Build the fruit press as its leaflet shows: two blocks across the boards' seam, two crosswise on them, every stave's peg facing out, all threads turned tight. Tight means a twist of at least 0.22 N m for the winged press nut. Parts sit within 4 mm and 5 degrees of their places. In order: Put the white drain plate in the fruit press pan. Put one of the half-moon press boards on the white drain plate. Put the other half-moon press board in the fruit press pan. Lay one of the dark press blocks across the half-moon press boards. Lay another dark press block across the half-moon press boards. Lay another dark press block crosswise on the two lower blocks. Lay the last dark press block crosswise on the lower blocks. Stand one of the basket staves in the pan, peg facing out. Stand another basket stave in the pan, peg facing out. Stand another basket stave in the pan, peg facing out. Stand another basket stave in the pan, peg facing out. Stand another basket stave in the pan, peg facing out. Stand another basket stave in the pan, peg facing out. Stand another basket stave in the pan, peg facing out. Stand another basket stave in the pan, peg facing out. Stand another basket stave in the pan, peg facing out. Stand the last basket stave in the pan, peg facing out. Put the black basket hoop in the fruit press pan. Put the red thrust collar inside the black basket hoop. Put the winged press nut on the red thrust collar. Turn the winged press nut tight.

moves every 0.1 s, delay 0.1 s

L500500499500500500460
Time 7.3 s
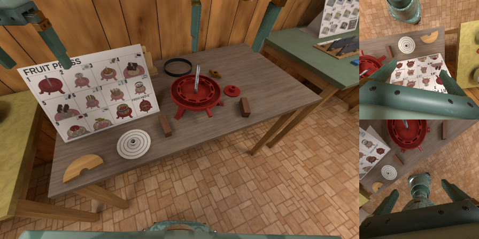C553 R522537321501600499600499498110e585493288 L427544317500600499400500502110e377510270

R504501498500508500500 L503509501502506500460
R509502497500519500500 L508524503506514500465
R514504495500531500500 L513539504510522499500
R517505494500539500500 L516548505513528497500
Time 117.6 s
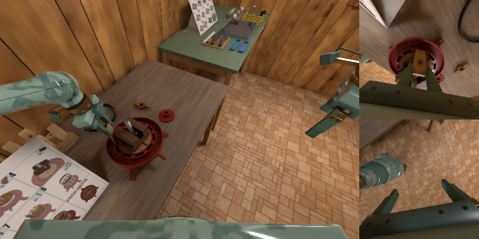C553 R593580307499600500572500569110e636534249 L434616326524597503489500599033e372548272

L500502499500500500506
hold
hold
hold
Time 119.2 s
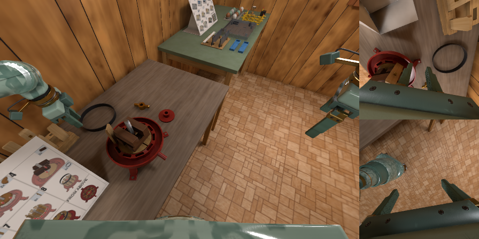C553 R593580307499600500572500569110e636534249 L402611331512599508443500582034e367542263

L445507507496475505500
L445508508496474505500
L446509507496475504500
L450510507496476503500
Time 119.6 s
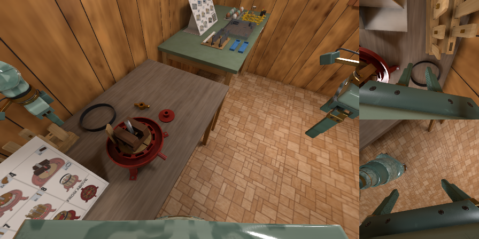C553 R593580307499600500572500569110e636534249 L379614335503600504417500556034e367543262

L463514505497483503500e506502514
L479517503498490502500
L491512501
L498505500500499501500
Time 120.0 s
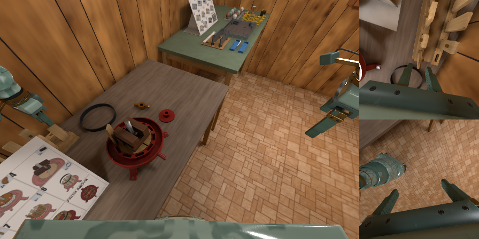C553 R593580307499600500572500569110e636534249 L366620336501600500407501537034e369544267

hold
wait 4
L501499500
hold
hold
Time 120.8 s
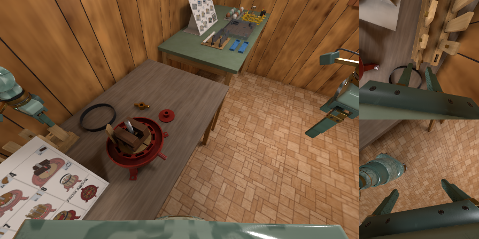C553 R593580307499600500572500569110e636534249 L366621337500600500407500537034e369545267

hold
L500509499
L501518498500500499500
L500521498
L500517499
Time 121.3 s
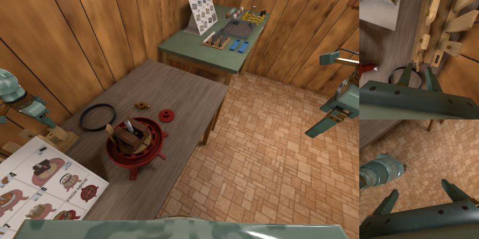C553 R593580308499600500572500569110e636534249 L366624336500600500407500537034e369546268

L500510500
hold
hold
L500499500500500500466
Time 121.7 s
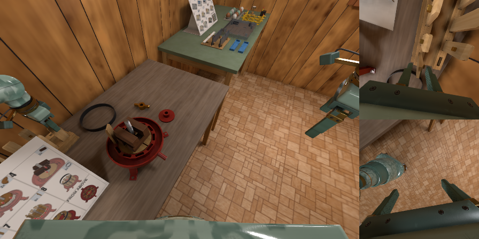C553 R593580307499600500572500569110e636534249 L366629336501600500407501537034e370548269

hold
hold
hold
hold
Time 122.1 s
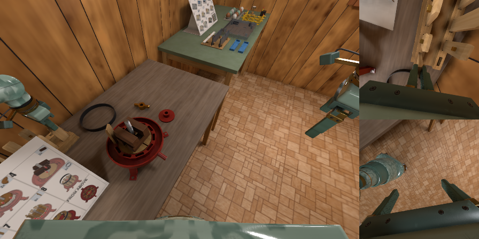C553 R593580307499600500572500569110e636534249 L366629336501600500407501537009e370548269

hold
L500486499
L502472499
L512465501500503500500
L525468503500507500500
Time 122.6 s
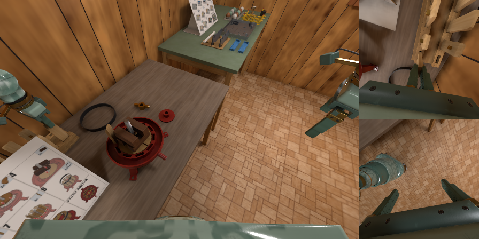C553 R593580307499600500572500569110e636534249 L367622336500600501407500537009e369546267

L539475506500511500500
L550481507499514500500
L555484507499516500500
L555484507500516499500e508494516
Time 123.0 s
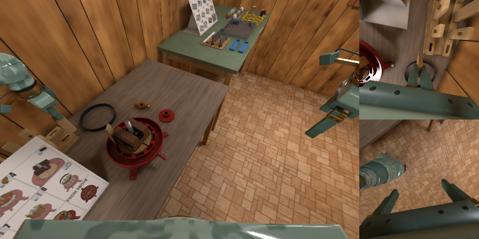C553 R593580307499600500572500569110e636534249 L384612338500600500415500552009e369543268

L556485507500516499500e511493520
L556485507500516500500
L556485507499516500500
L555484507500516499500
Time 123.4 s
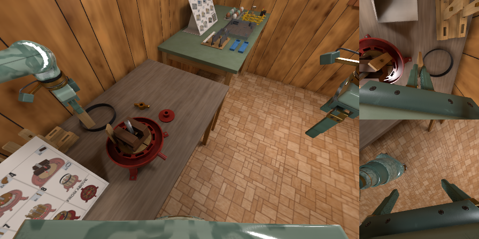C553 R593580307499600500572500569110e636534249 L407606341500600500429500570009e374540276

L555484507500515499500
L555484507500515500500
L555484507500516500500
L553486507500515500500
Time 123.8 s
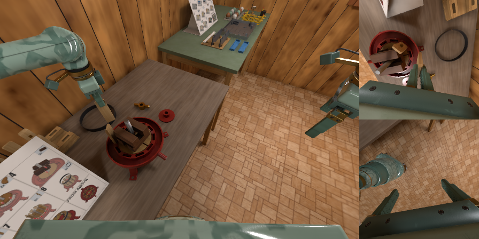C553 R593580307499600500572500569110e636534249 L429599344500600500447500585009e382538287

L541495505500512499500
L527504503500508499500
L512507501
hold
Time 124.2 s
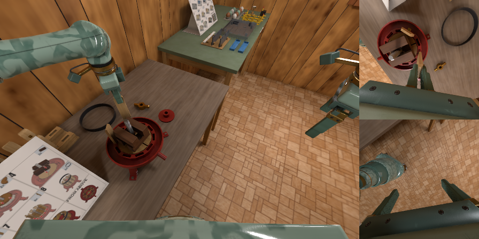C553 R593580307499600500572500569110e636534249 L445598346501600499460501592009e392538296

hold
hold
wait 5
L499507499500500501500
L499514498
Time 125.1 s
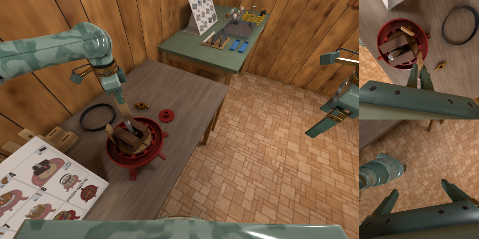C553 R593580307499600500572500569110e636534249 L445599346501600500460501592009e393538296

L500517498500500501500
L500515499
L500516499500500501500
L500518499
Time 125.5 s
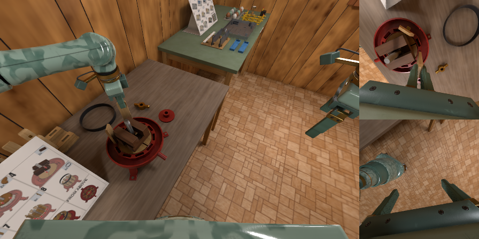C553 R593580307499600500572500569110e636534249 L445605346500600499460500592009e393542296

L500518499
L500516500
L500509500
L500504499
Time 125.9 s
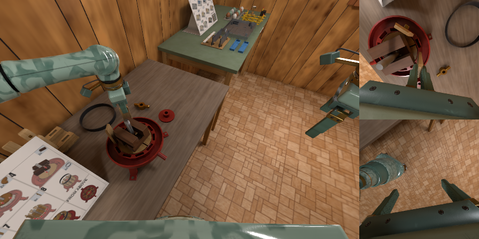C553 R593580307499600500572500569110e636534249 L445612346499600500460500592009e394545296

hold
hold
L499507499
L499513499
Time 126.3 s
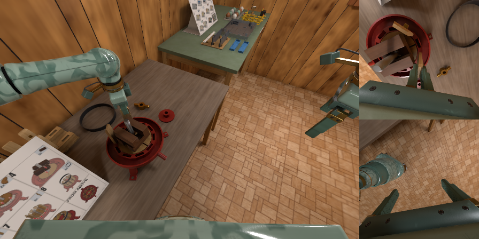C553 R593580307499600500572500569110e636534249 L445614346499600500460500592009e394546296

L500511499
L500504499500500500511
hold
hold
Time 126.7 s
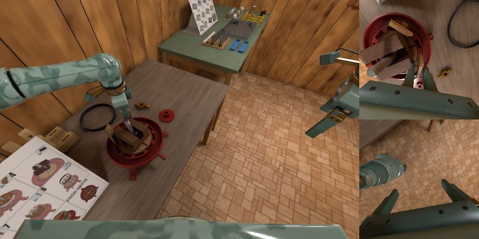C553 R593580307499600500572500569110e636534249 L445617345500600500460500592020e394548296

hold
hold
hold
hold
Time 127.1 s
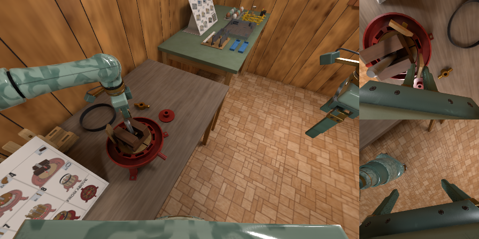C553 R593580307499600500572500569110e636534249 L445617345500600500460500592020e394548296

L500485500
L497471499500499500500
L485462496500496500500
L472464491500492500500
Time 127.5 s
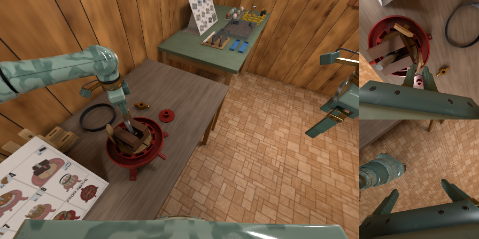C553 R593580307499600500572500569110e636534249 L444610345500600500459500591020e393545296

L460471488500488500500
L452482486499486500514e470485472
L448495485499486500500
L447505484500486500500
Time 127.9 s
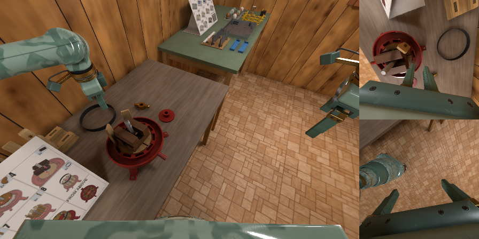C553 R593580307499600500572500569110e636534249 L427599341500600500444500583034e383538287

L447510484500486500500
L447511484499487500500
L447511484499487500500
L447512484500487501500
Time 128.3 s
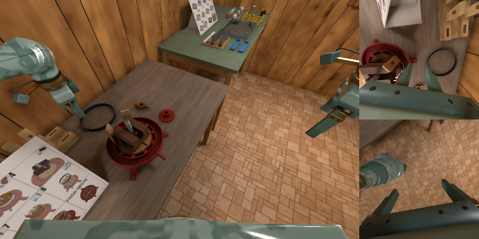C553 R593580307499600500572500569110e636534249 L405603334500600500429500571034e372539273

L448512485500487501500
L448513485500487500500
L449514485500487500500
L449516484500487500500
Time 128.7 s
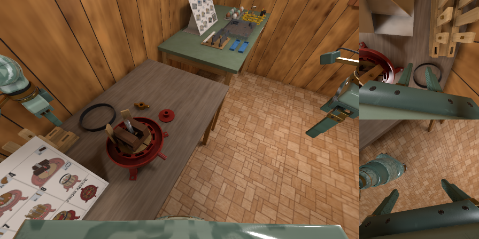C553 R593580307499600500572500569110e636534249 L384609328500600500417500556034e366540261

L449516484500487500500
L452517486500488500500
L465519490501491501500
L480519494501494501500
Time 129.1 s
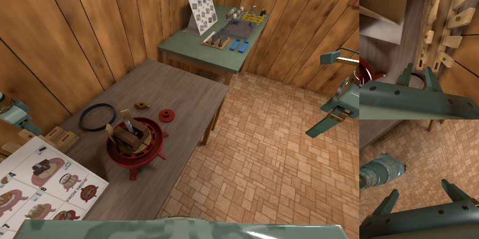C553 R593580307499600500572500569110e636534249 L363616323501600500409501540034e364541254

L492512497
L498505499
hold
hold
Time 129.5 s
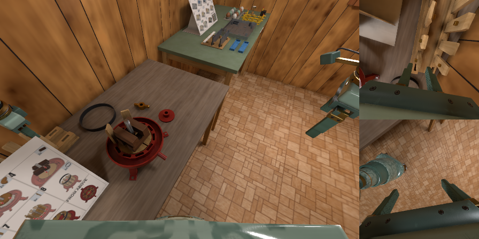C553 R593580307499600500572500569110e636534249 L360620322500600500407500537034e363542253

hold
hold
L501499500
hold
L501499500
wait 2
L501509500
L501517499
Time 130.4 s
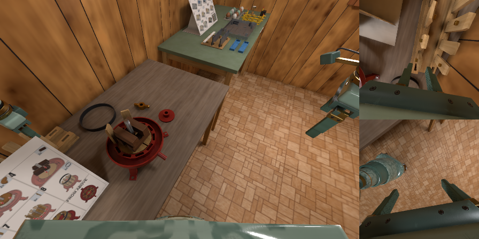C553 R593580307499600500572500569110e636534249 L360620322500600501407500537034e363542253

L500520499
L499517500
L500510500500500500500
hold
